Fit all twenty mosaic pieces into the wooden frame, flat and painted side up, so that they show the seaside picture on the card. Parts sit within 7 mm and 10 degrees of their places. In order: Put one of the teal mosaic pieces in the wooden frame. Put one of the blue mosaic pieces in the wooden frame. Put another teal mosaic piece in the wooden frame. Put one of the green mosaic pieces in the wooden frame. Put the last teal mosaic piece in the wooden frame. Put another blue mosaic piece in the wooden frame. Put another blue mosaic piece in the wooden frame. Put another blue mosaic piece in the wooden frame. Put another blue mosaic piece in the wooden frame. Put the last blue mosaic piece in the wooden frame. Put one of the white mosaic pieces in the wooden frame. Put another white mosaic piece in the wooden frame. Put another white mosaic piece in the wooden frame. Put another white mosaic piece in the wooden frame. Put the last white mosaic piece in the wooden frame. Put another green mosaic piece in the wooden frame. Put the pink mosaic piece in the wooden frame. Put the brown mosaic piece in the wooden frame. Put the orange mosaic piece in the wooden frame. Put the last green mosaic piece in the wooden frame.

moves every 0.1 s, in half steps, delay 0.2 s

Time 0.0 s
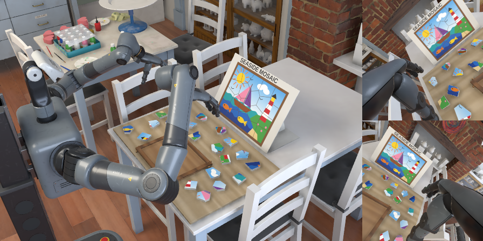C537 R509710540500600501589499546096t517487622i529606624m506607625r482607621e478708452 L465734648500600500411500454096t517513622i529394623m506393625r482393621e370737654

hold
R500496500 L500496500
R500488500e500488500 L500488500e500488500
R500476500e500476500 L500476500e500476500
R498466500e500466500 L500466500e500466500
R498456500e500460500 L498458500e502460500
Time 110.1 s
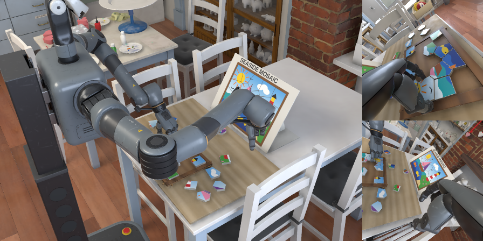C537 R554723518500600500519500598027t517516623i526576625m506543575r487540567e482669440 L475787602493600504430492571036t517489624i527419625m506455566r487458559e400694666

L500496500m500500506r500501505
L500488500m500500506r500501505
L502480499m500500505r500501504
L511474490500492498500r500501503
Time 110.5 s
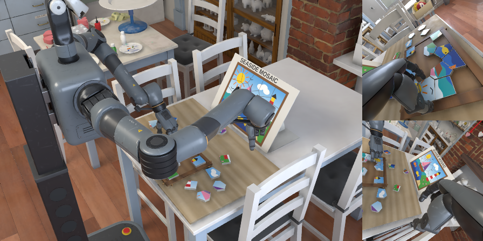C537 R554723518500600500519500598027t517516623i526576625m506543575r487540567e482669440 L475786602493600504430492571037t517490624i527418625m506456570r487459563e400694666

L520474478500480498500m500500502
L536478457498464500500
L555482438499448498500
R500500500 L574488422499432496500e533608434
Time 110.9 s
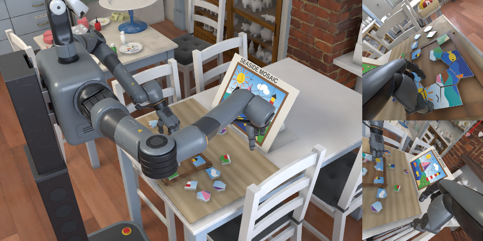C537 R554723518500600500519500598027t517516623i526576625m506543575r487540567e482669440 L478781599494600504423493563037t517490624i527418625m506456574r487460566e399695666

L582494412500422494500e552616408
L585498408501420494500e566610385
L586500406501420494500e576592364
L586502404502420492500e584566348
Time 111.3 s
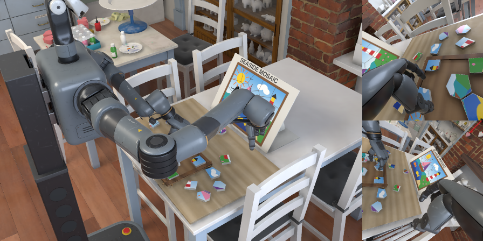C537 R554723518500600500519500598027t517516623i526576625m506543575r487540567e482669440 L494779582495600500402495517037t517490624i527418625m506456574r487460566e406716652

L584504406504422493500e586538340
L575508414503428495500e579514343
L562512425503438495500e572486363
L545512445503456497500e561470406
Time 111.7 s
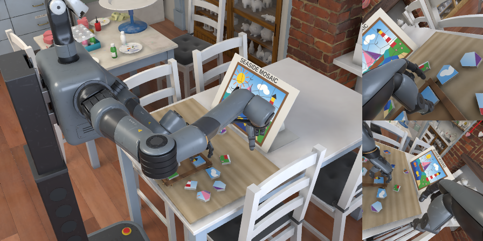C537 R554723518500600500519500598027t517516623i526576625m506543575r487540567e482669440 L513780562498600499409498459037t517490624i527418625m506456575r487460566e424731621

L527508468503474497500e544470447
L512504486502488499500e522482477
L503500497
hold
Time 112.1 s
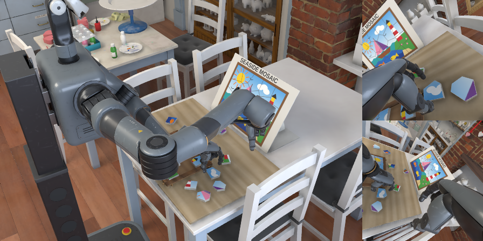C537 R554723518500600500519500598027t517516623i526576625m506543575r487540567e482669440 L521782552500600501425501434037t517490624i527418625m506456575r487460566e437726600

hold
L500506500t500499500i500503500
L502516500i500502500e505494503
L502522500t500495500i499506500m500500498r500500498e513488505
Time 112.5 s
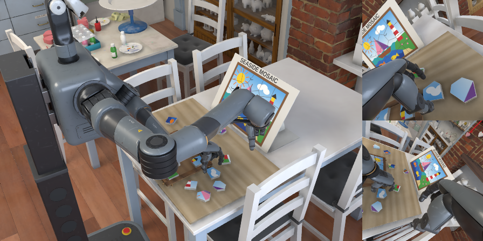C537 R554723518500600500519500598027t517516623i526576625m506543575r487540567e482669440 L521782552500600501425501434037t517490624i527418625m506456575r487460566e438725599

L501524502t500497500i500501500m500500501r500500501e513488505
L500524500t500497500i500504500m500501500r500499500e509490504
L500520500t500500499i500498500m500500501r500500501e508492502
Lt500501500e504496501
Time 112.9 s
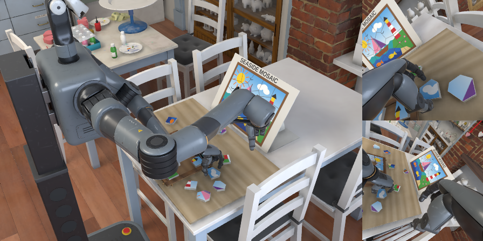C537 R554723518500600500519500598027t517516623i526576625m506543575r487540567e482669440 L522787552500600502425501434032t517487624i526422625m506456574r487460566e440724599

L500502500t500501500
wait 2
Lt500495500i499505500
hold
Lt500495500i499505500
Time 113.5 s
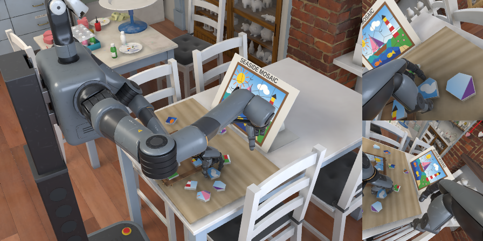C537 R554723518500600500519500598027t517516623i526576625m506543575r487540567e482669440 L522789552500600501425501434033t517487624i527420625m506456575r487460566e441723599

Lt500495500i499506500
hold
Lt501500500i500501500
Lt501496499i500504499
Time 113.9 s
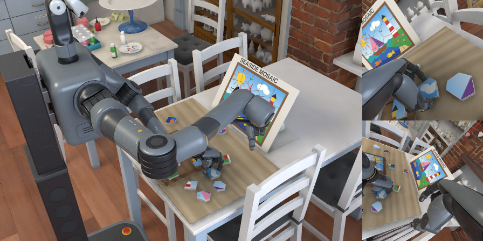C537 R554723518500600500519500598027t517516623i526576625m506543575r487540567e482669440 L522789552500600501425501434027t517484624i526426625m506456575r487460566e441723599

Lt501494499i500506498m500500497r500500497
L500498500
L500490500t500493499m500500497r500500497e506492508
L498480501500504498500m500500497r500500497e513484522
L495474503500512500500m500500497r500500497
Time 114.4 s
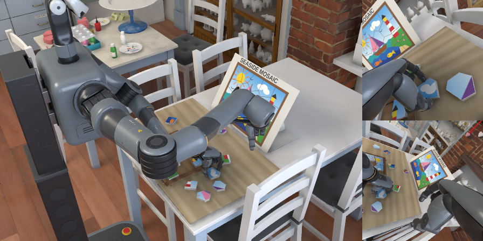C537 R554723518500600500519500598027t517516623i526576625m506543575r487540567e482669440 L522789552500600501425501434025t517484623i526428624m506456572r487460564e441723600

L494470509500526502500i500506500m500500497r500500497
L490470516500544502500
L487476519500560502500m500500497r500499498
L482488522500570502500
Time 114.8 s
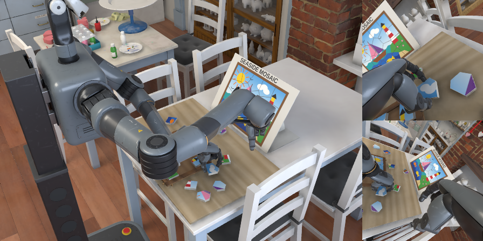C537 R554723518500600500519500598027t517516623i526576625m506543575r487540567e482669440 L521783554500600501416501446025t516483623i526427625m506456569r487460560e442720607

L481498524500576502500
L481502524499578504500e489458586
L481500524499578504500e495446577
L481500524499580504500e500440564
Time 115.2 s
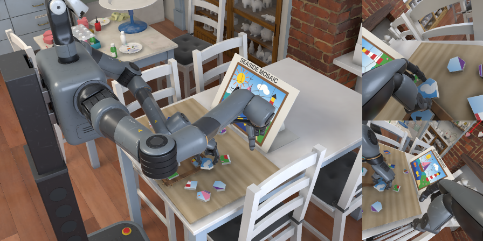C537 R554723518500600500519500598027t517516623i526576625m506543575r487540567e482669440 L517781558500600502400500496025t516483623i526428625m506456566r487459559e439716626

L481502524499580504500e511428552
L480502524501580504500e526412536
L482500522501572502500e537404518
L487500519500558502500
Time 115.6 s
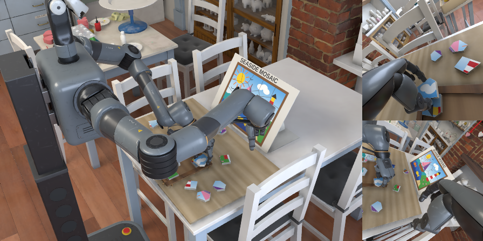C537 R554723518500600500519500598027t517516623i526576625m506543575r487540567e482669440 L513781564498600503415497553025t516483623i526428625m506456566r487459559e439703640

L490502516499550504500
L492500516501546502500e554398458
L496498517502540500500e536426464
L495498513502534500500e509486490
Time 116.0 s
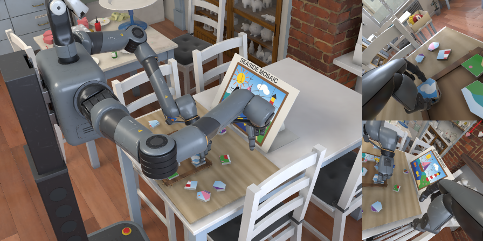C537 R554723518500600500519500598027t517516623i526576625m506543575r487540567e482669440 L510781567499600504446496584025t516483623i526428625m506456566r487459559e448683641

L492498508502534500500t502494500r500499500e489536512
L491500510502536500500t502495500e476556521
L490500516502548500500e478556513
L484500521504566501500t501494500e488548499
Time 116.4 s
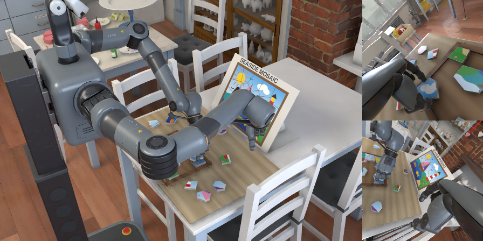C537 R554723518500600500519500598027t517516623i526576625m506543575r487540567e482669440 L508781570500600505471495596025t516483623i526428625m506456566r487458559e451678638

L484500523504576501500e500534485
L484500523504580501500e511524472
L482500520502574500500e516512471
L484502521502564500500
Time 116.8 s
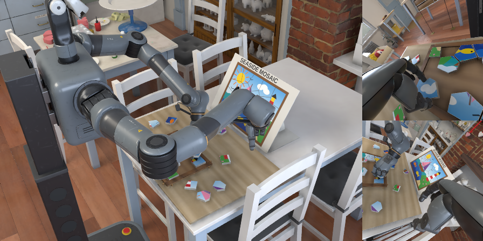C537 R554723518500600500519500598027t517516623i526576625m506543575r487540567e482669440 L505781574503600506520494598025t517483624i526428625m506456566r487458559e448688639

L490506516502548499500
L494508509502532499500
L497506505502516500500t501495499i499504499
L500502502502506500500t501496499m500500501r500500501
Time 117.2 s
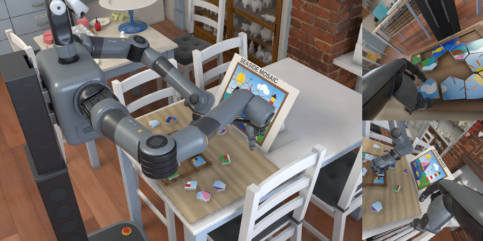C537 R554723518500600500519500598027t517516623i526576625m506543575r487540567e482669440 L502782578506600504558493581025t517483624i526428625m506456566r487458559e450691634

Lm500500502r500501501
Lr500501502
hold
L500502500
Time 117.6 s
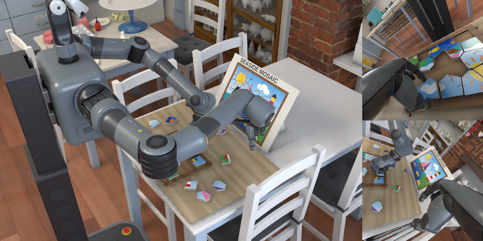C537 R554723518500600500519500598027t517516623i526576625m506543575r487540567e482669440 L502782578506600505562492578025t517484623i526428625m506456567r487458560e451691632

L500506498500498502500
L500510498
L500514498
L500514500
L500512500
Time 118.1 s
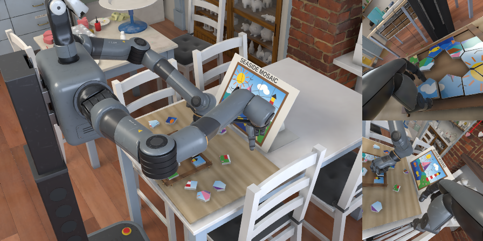C537 R554723518500600500519500598027t517516623i526576625m506543575r487540567e482669440 L502783578505600505562493578025t517484623i526428625m506456568r487459561e451692631

L500508500
hold
hold
Lm500500501
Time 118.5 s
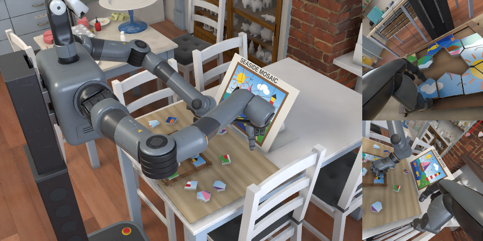C537 R554723518500600500519500598027t517516623i526576625m506543575r487540567e482669440 L502786578505600505562493578025t517484623i526428625m506456568r487459561e451694630

Lt500498500i500502500
Lt500501500i500499500m500500499
Lm500500499
Lt500502500i500498500
Lt500502500i500498500
Lt500501500i500496500m500500502r500500501
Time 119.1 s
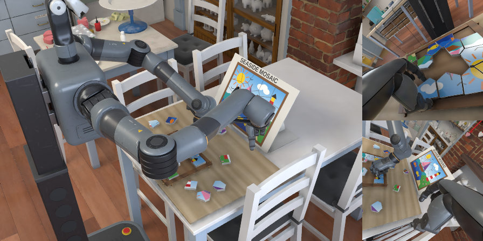C537 R554723518500600500519500598027t517516623i526576625m506543575r487540567e482669440 L502786578505600505562493578027t517485623i526426625m506456568r487459561e451694630

Lt500499500i500497500m500500504r500501503
Li500499500m500500505r500501504
Lm500500505r500501504
Lr500500503
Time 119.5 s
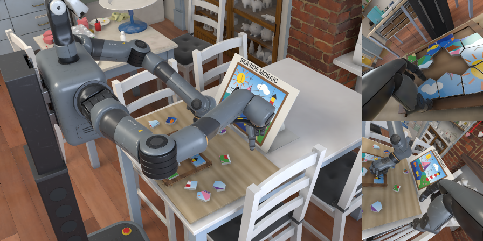C537 R554723518500600500519500598027t517516623i526576625m506543575r487540567e482669440 L502786578505600505562493578029t517485623i526423625m506456570r487460563e451694630

hold
L500498500m500500501
L500492500
L500482502
L494476509500502500500e498480516
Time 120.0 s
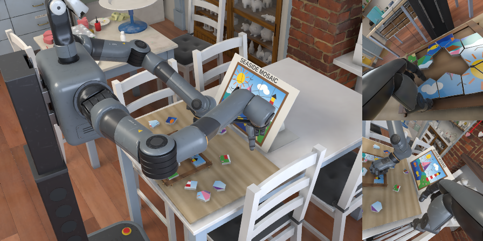C537 R554723518500600500519500598027t517516623i526576625m506543575r487540567e482669440 L502786578505600505562493578028t517485623i526423625m506456574r487460566e451694630

L486472521500504502500e491476527
L470476544498506501500e480476545
L452482568497510503500e466478561
L436490589497514503500e454480569
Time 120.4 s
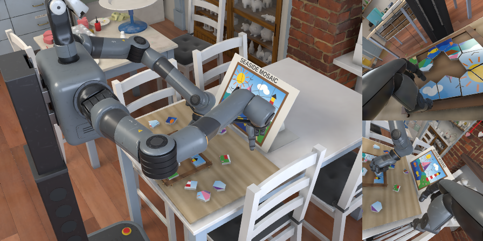C537 R554723518500600500519500598027t517516623i526576625m506543575r487540567e482669440 L501781580505600505563493577028t517485623i526423625m506456575r487460566e450690634

L427496601497516503500e443482570
L423500608499516506500e440478565
L422502610499518506500e438480558
L422500610499518506500e433480553
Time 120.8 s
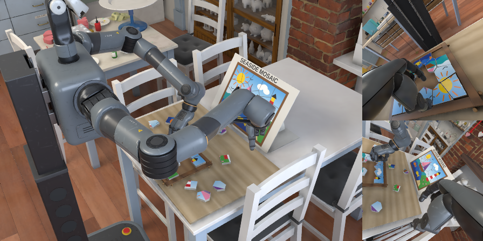C537 R554723518500600500519500598027t517516623i526576625m506543575r487540567e482669440 L488778597504600502570495571028t517485623i526423625m506456575r487460566e440685648

L422500610499518506500e435478545
L428506604499516506500e444482535
L438512590499514506500e457488524
L452512566499512504500
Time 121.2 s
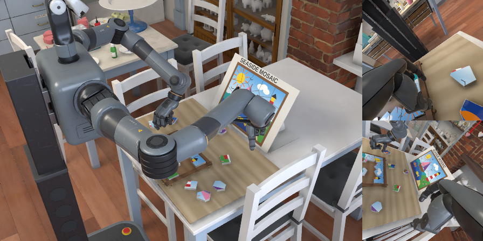C537 R554723518500600500519500598027t517516623i526576625m506543575r487540567e482669440 L471779621501600500579499561028t517485623i526423625m506456575r487460566e426680660

L471510542500508502500
L484508521
L496504509
hold
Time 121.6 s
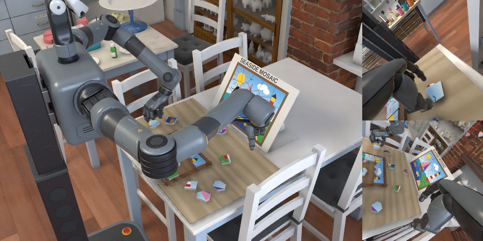C537 R554723518500600500519500598027t517516623i526576625m506543575r487540567e482669440 L460781636499600499584501554028t517485623i526423625m506456575r487460566e418679665

hold
L500506498i500499500
L500514498t500504500i500496500
L500520500
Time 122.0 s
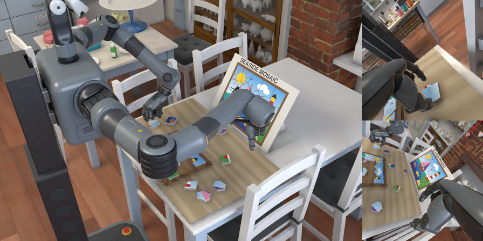C537 R554723518500600500519500598027t517516623i526576625m506543575r487540567e482669440 L459781637499600499584502554028t517485623i526423625m506456575r487460566e417679665

L500524500t500503500
L500524500
L500520500
L500512500
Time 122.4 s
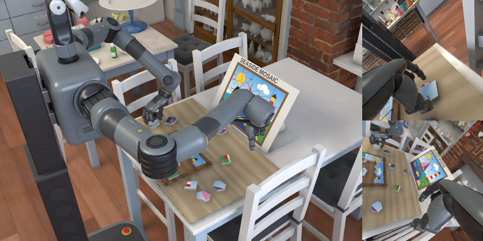C537 R554723518500600500519500598027t517516623i526576625m506543575r487540567e482669440 L460785637499600499584502554033t517488623i527420625m506456575r487460566e419682664

hold
hold
Lt500496500i500503500
Lt500494500i499505500
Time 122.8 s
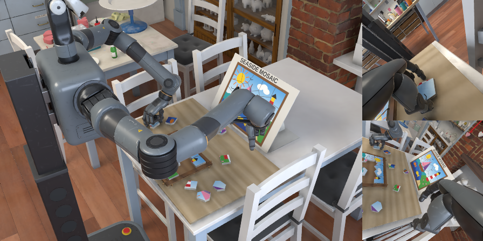C537 R554723518500600500519500598027t517516623i526576625m506543575r487540567e482669440 L460788637499600499584501554033t517488623i527420625m506456575r487460566e419683663

hold
Lt500495500i499506500
Lt500501500i500502500
Lt501497500i500505499m500500499r500500499
L500498500t501495500i500506499m500500497r500500497
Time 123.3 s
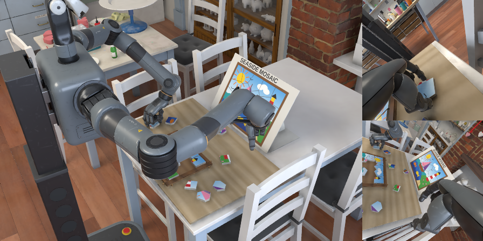C537 R554723518500600500519500598027t517516623i526576625m506543575r487540567e482669440 L460788637499600499584501554027t516484623i526424625m506456575r487460566e419683663

L500492500t501493500i500507499
L500484498500498500500t501492499m500500497r500500497
L505478489502492500500m500500497r500500497
L512472476502484500500m500500497
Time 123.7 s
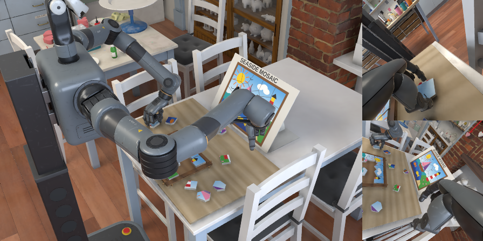C537 R554723518500600500519500598027t517516623i526576625m506543575r487540567e482669440 L459787637499600499584501554026t517484624i526426625m506456572r487460564e419683663

L526470455500468500500t500494499m500500497r500500497e504486501
L538472433498452500500e506486500
L544482414498440500500m500500497r500499498
L551492406500432500500
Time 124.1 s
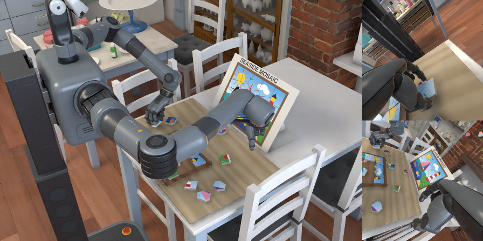C537 R554723518500600500519500598027t517516623i526576625m506543575r487540567e482669440 L464781630499600500572501569026t516483623i526425625m506456569r487460560e419680664

L552498400500428500500e512510493
L553500398498428500500e517502492
L554500400499428498500
L551500404500430498500
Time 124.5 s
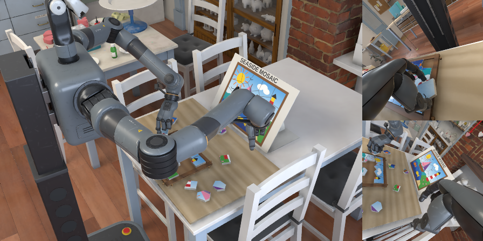C537 R554723518500600500519500598027t517516623i526576625m506543575r487540567e482669440 L475780609498600500530501595026t516483623i526425625m506456566r487459559e421681663

L542500418499442498500
L533502434499454498500e540476479
L528504447500460498500t502494500r500499500e553462470
L527502451500464498500e542476473
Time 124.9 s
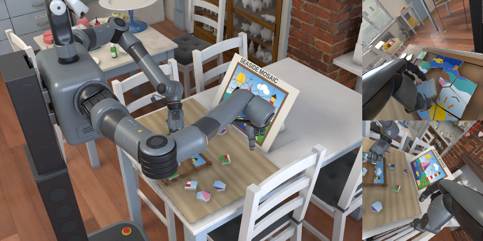C537 R554723518500600500519500598027t517516623i526576625m506543575r487540567e482669440 L485780591499600499483500599026t516483623i526425625m506456566r487459559e427680660

L523504450499468498500e511522488
L521508450497470497500
L522508454499468498500
L521508466500472498500
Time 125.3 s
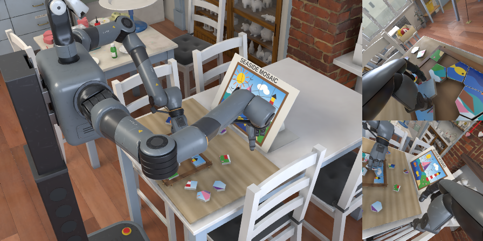C537 R554724517500600500519500598027t517516623i526576625m506543575r487540567e482669440 L491781579499600499458500591026t516483624i526425625m506456566r487458559e435678655

L517508473500478498500
L511508482499486498500
L504504491
L502500500500498498500
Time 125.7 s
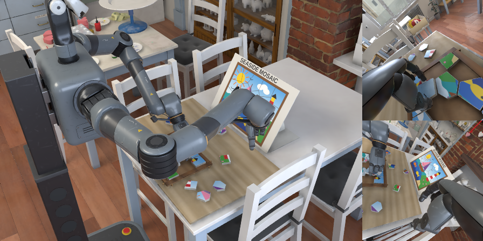C537 R554723518500600500519500598027t517516623i526576625m506543575r487540567e482669440 L495783572499600499442500581026t516483624i526425625m506456566r487458559e430694654

L500500502
hold
hold
L500502500
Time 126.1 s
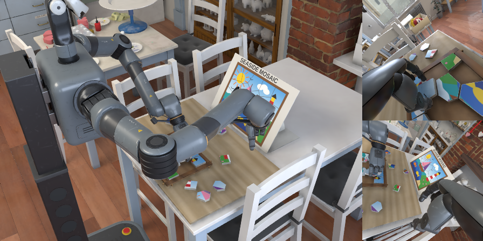C537 R554723518500600500519500598027t517516623i526576625m506543575r487540567e482669440 L495783572500600499440501580026t516483624i526425625m506456566r487458559e429697653

L502504500502498500500
L502508499
L502514499
L500516500
L498514500
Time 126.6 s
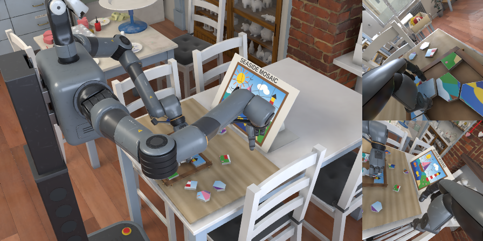C537 R554723518500600500519500598027t517516623i526576625m506543575r487540567e482669440 L496785572500600500440500580026t516483624i526425625m506456566r487458559e429698653

L498508500
hold
L500500500
hold
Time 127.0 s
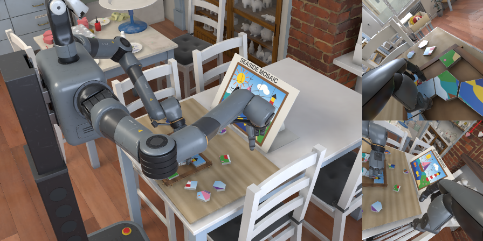C537 R554723518500600500519500598027t517516623i526576625m506543575r487540567e482669440 L496787572500600500440500580026t516483624i526425625m506456566r487458559e429699652

hold
Rt500499501i500503501
Rt500491501i501511501
Rt500481501i502519501
Rt500476498i502521499
Rt500479497i502519497
hold
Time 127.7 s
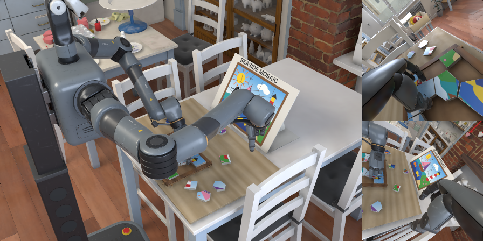C537 R554723518500600500519500598041t517508625i527586626m506543575r487540567e482669440 L496787572500600500440500580026t516483624i526426625m506456566r487458559e429699652

hold
hold
hold
hold
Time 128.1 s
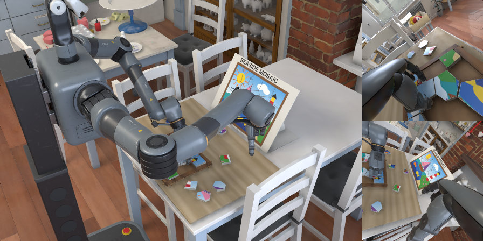C537 R554723518500600500519500598071t517487622i529605623m506543575r487540567e482669440 L496787572500600500440500580026t516483624i526426625m506456566r487458559e429699652

Rt500511502i499491502 Lt501496499i500504499
Rt500516501i498485501 Lt500499500i500501500
Rt500517497i498484499 Lt500501500i500499500
Rt500512492i499488494 Lt500502500i500498500
Rt500508492i499492491 Lt500502500i500498500
Rt500504493i500496493 Lt500502500i500498500
